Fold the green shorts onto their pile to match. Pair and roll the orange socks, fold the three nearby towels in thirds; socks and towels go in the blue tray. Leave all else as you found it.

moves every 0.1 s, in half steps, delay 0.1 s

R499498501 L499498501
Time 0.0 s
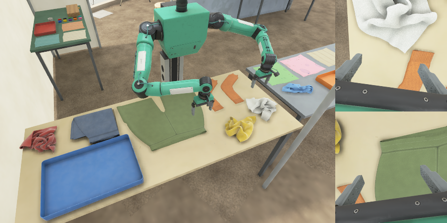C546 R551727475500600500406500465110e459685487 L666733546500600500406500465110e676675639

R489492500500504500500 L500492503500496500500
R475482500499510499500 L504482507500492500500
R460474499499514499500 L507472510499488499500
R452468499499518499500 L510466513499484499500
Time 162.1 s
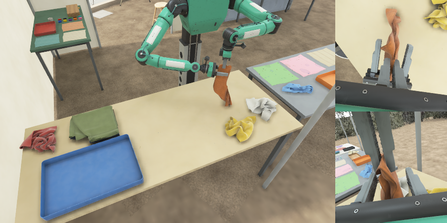C546 R599694535598505478478500402056e456683572 L591686537500600500478500402006e670637586

L504498504
hold
hold
hold
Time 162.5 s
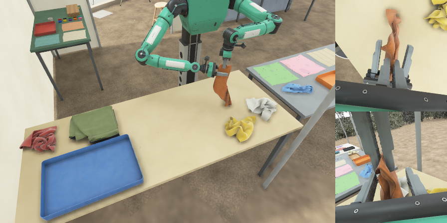C546 R599694535598505478478500402056e456683572 L592686537500600500478500402006e671637586

R500498503500500500485
hold
hold
hold
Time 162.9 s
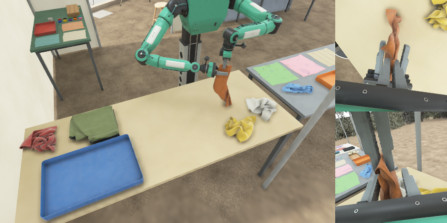C546 R599694535598505478478500402041e456683572 L592686537500600500478500402006e670637586

R503498503499500501488
hold
hold
R501498504500500500488
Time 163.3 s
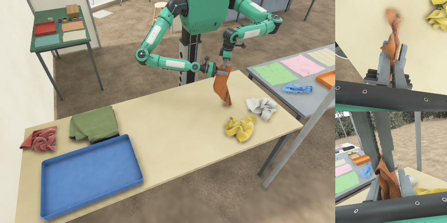C546 R599694535597505478478500402029e456683571 L592686537500600500478500402006e670637586

hold
hold
R500500503500500500484
hold
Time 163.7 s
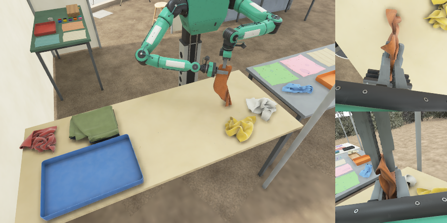C546 R599694535597505478478500402007e456683571 L592686537500600500478500402006e670637586

hold
hold
hold
hold
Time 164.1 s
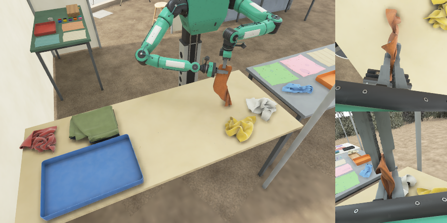C546 R599694535597505478478500402005e456683571 L592686537500600500478500402006e670637586

hold
hold
hold
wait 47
L501498504500500500510
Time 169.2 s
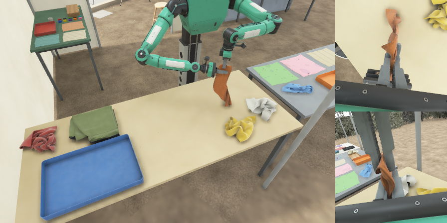C546 R599694535597505478478500402005e456683571 L592686537500600500478500402006e670637586

L501498504500500500505
hold
L501496501500500500497
hold
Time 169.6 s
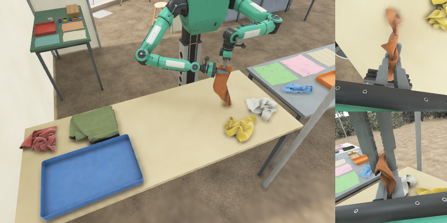C546 R599694535597505478478500402005e456683571 L592686537500600500478500402008e670637586

L501498504500500500503
L501498504500500500522
hold
hold
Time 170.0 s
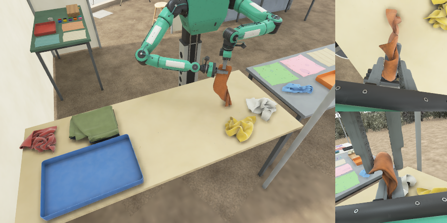C546 R599694535597505478478500402005e456683571 L592686537500600500478500402030e670637586

hold
L501498504500500500514
L503496503
L506486503500500500508
L511466500
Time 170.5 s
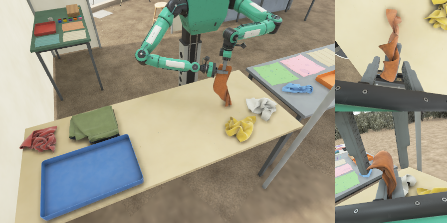C546 R599694535597505478478500402005e456683571 L592686537500600500478500402051e671637586

L518450499500500500507
L526442498
L533448496500500500507
L538458496
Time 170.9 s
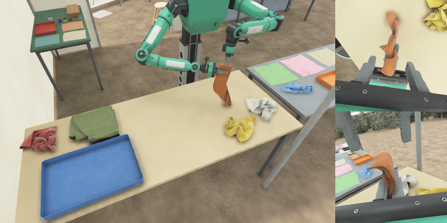C546 R599694535597505478478500402005e456683571 L596675536500600500478500402065e673632587

L545468495500500500507e522480512
L554474493e531478518
L561476491499500499507e534482520
L561478491e531492520
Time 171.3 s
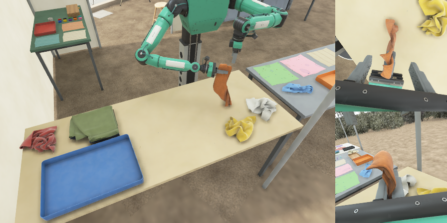C546 R599694535597505478478500402005e456683571 L608668533500600500478500402080e680627591

L553482491500500500500
L540488495
L526492498
L511494500
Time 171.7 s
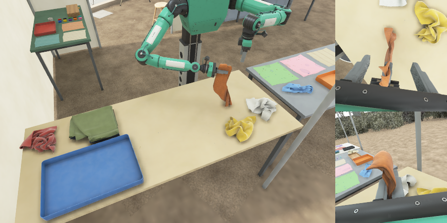C546 R599694535597505478478500402005e456683571 L616666532500600500478500402080e684626594

hold
hold
hold
hold
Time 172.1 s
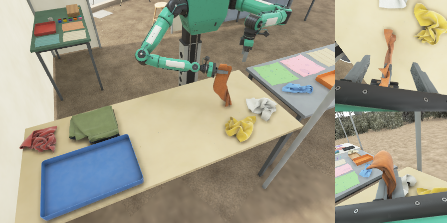C546 R599694535597505478478500402005e456683571 L617666531500600500478500402080e684626594

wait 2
R501498504504500499500
R501498504507502499500
R501498501509502497500
R501496501511500497500
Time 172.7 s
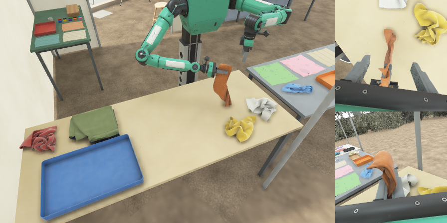C546 R599694535597505478478505403005e456684572 L617666531500600500478500402080e684626594

R500496503514500497500
R500498503517502497500
R500500503520502495500
R501498504523500495500
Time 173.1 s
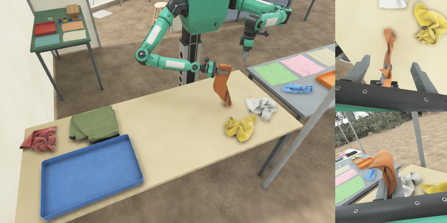C546 R599694535597505478477517404005e456684572 L617666531500600500478500402080e684626594

R501498504526500495500
R501498501528502495500
R501498501533502494500
R501498504534502492500
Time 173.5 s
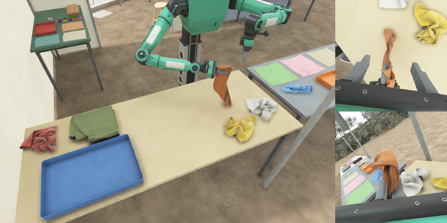C546 R599694535597505478478538410005e456683572 L617666531500600500478500402080e684626594

R501498504535502494500
R500498503538502494500
R500498503541502491500
R501498504544502491500
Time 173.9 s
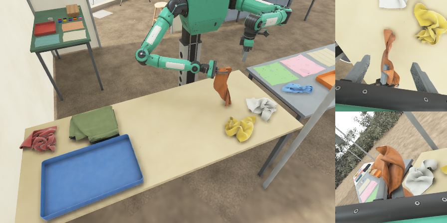C546 R599694535598505478481567428005e456683572 L617666531500600500478500402080e684626594

R501498504544502491500
R500498503547502491500
R500498503550504491500
R501498504551504490500
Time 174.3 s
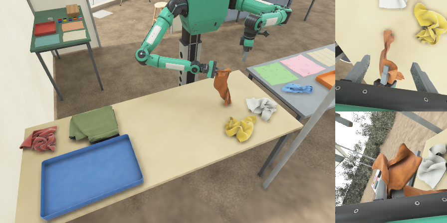C546 R599694535597506478484587453005e456683572 L617666531500600500478500402080e684626594

R501498504553502488500
R501498501554502490500
R501498501555504488500
R501498504558504488500
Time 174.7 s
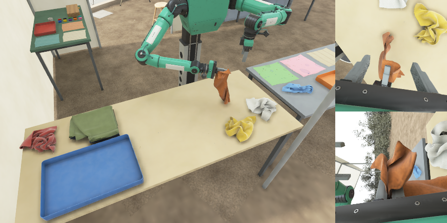C546 R599694535597505478494600497005e456683572 L617666531500600500478500402080e684626594

R501496504558504488500
R501496504560502487500
R501498504562502487500
R501498501561504488500
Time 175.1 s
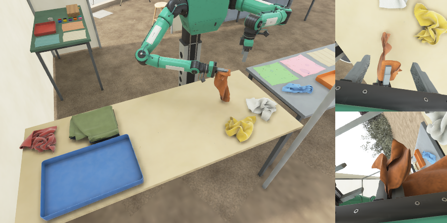C546 R599694535598505479503593536005e456681570 L617666531500600500478500402080e684626594

R503496506562504487500
R501496507562504487500
R501496504565504487500
R501498504564504488500e504500496
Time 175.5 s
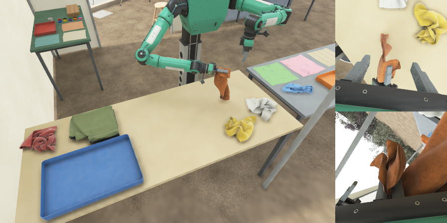C546 R599694535598505479514561578005e456683572 L617666531500600500478500402080e684626594

R501498504565504487500
R503496503565504487500e504502499
R503496506565502487500
R501496504562502487500
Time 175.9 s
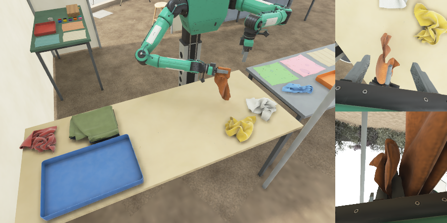C546 R599694535598505479520515597005e456683572 L617666531500600500478500402080e684626594

R501498504565504487500
R503498503565504487500
R501496501562504487500
R500498503562504487500
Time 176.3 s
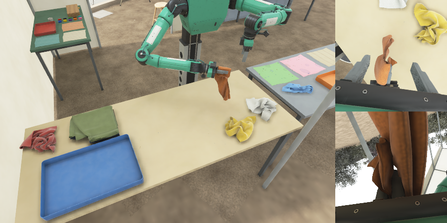C546 R599694535598505479522472594005e456684572 L617666531500600500478500402080e684626594

R500496503564504488500
R500498503562504487500
R501498501561504488500
R503500503558502488500
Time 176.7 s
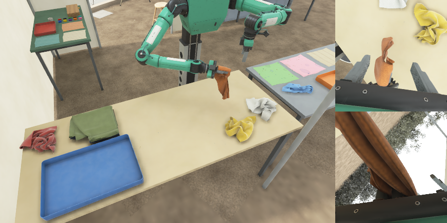C546 R599694535597505478519431570005e456683572 L617666531500600500478500402080e684626594

R501498501558502488500
R500498503557504490500
R500496503557504490500
R501498504555502488500
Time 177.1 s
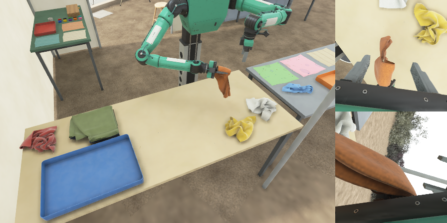C546 R599693535597505478512407534005e456682571 L617666531500600500478500402080e684626594

R500500503553502488500
R500500503550504491500
R500498503548504492500
R503498503547502491500
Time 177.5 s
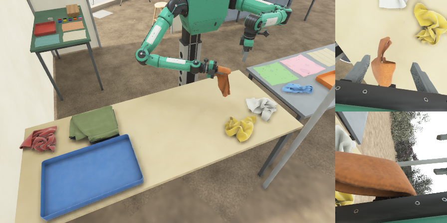C546 R599694535597505478504400492005e456683571 L617666531500600500478500402080e684626594

R501498501545502490500
R500498503544502491500
R500498503540502492500
R501498504537502492500
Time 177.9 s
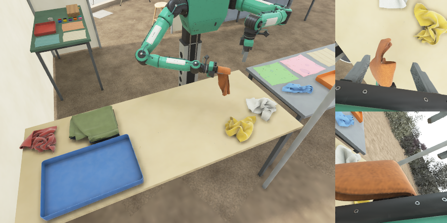C546 R599694535597505478497407464005e456683572 L617666531500600500478500402080e684626594

R501498504535502494500
R500498503533502494500
R501498501530502493500
R501500501528502495500
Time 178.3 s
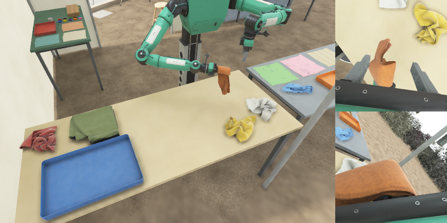C546 R599694535597505478491420440005e456683572 L617666531500600500478500402080e684626594

R500498503526502495500
R500498503523500495500
R501498504521500496500
R501498504517502497500
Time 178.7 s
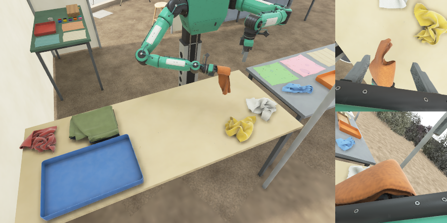C546 R599694535597505478488432428005e456683571 L617666531500600500478500402080e684626594

R500498503514502497500
R500498503511500497500
R501498501509500497500
R501498501507500499500
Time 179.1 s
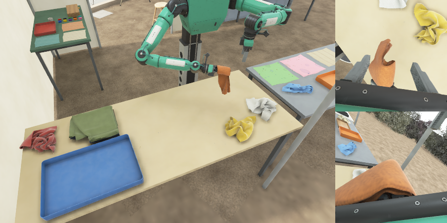C546 R599694535597505478486437423005e456683572 L617666531500600500478500402080e684626594

R501498504
hold
hold
hold
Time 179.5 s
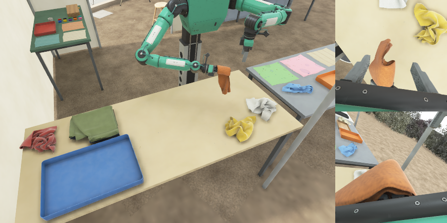C546 R599694535598505478486438423005e456683572 L617666531500600500478500402080e684626594

hold
hold
R503498503
hold
hold
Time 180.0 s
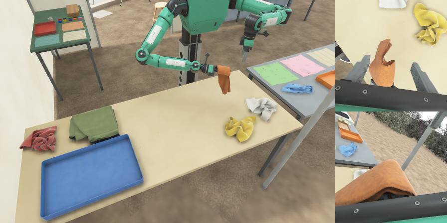C546 R600694535598505478486438423005e456683571 L617666531500600500478500402080e684626594

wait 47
L503496503499514499500
L506494500499532499500
L506492497499544499500
L506492497497550497500
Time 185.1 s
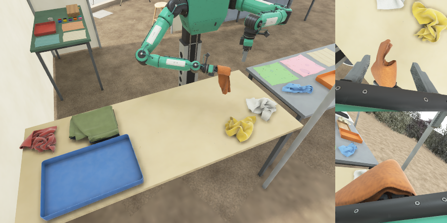C546 R600694535598505478486438423005e456683571 L618665531501600499463500407080e684626594

L506492497496556496500
L507490496496562496500
L507488496496570496500e500488500
L506488494496574496500e501488501
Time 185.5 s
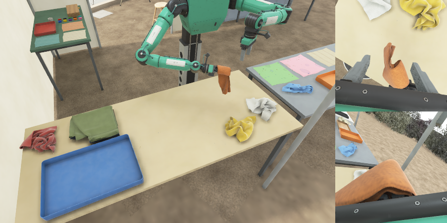C546 R600694535598505478486438423005e456683571 L619663529503600496427499432080e685624594

L506488494494578497500e503490503
Re504502499 L507488493493582498505
L507486493494584500500
L507486493494586500500
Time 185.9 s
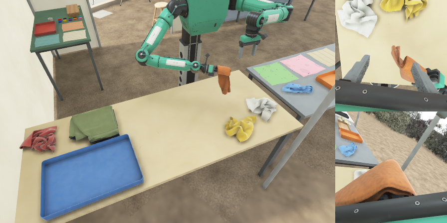C546 R600693535598505478486438423005e456683571 L620661527501600490401500485085e687621596

R501502504 L506492494493588501500
L504486493491590503500
L504486493491588503500
L504486496493586504500
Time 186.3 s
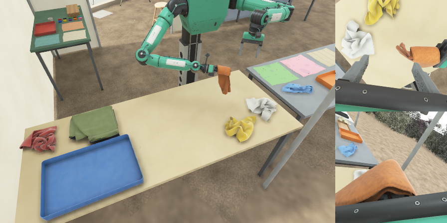C546 R600694535598505478486438423005e456683571 L621659525493599487413500549085e689624597

L503486497496586504500
L503488497496584504500
L503488497497580506500e494502494
L504488499497576506505e492500491
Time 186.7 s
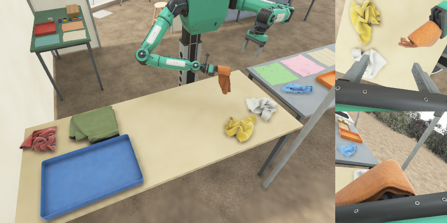C546 R600694535598505478486438423005e456683572 L622656524481598494466500594085e689625597

Re501500496 L506488500497570506500e487502490
L504490501498568507500e485506487
L504488501500562506500e482502484
L503492500500554503500e480500485
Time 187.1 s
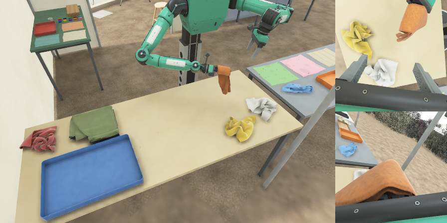C546 R600694535598505478486438423005e456683572 L622654523476597504516500599090e686626595

L504492501500546503500e483498486
Re501498496 L503492503500536503500e485496490
L501496504499520501500
L501498504500506500500
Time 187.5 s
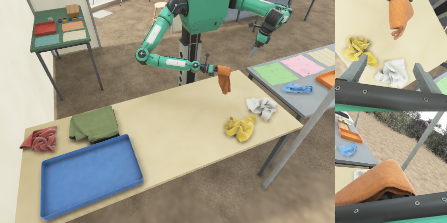C546 R600694535598505478486438423005e456683572 L623653523476597510541500591090e684625593

hold
hold
L501498501
R503498506
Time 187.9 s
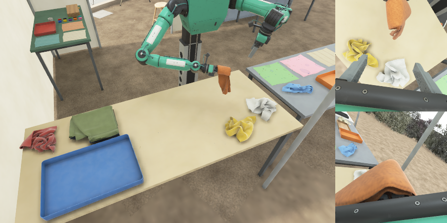C546 R600694535598505478486438423005e456683572 L623653523476597511542500591090e684625593

R505494514503496497500
R511486526509490495500
R513478537516486493500
R516472546523482489500
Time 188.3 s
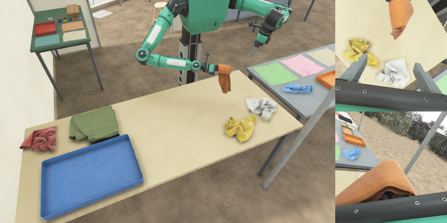C546 R602690541599502486490445417005e457681570 L623653523476597511542500591090e684625593

R516466548531478486500
R515460547538478485500e512468463
R511456543550478483500e512464463
R508454534561480480500e513468468
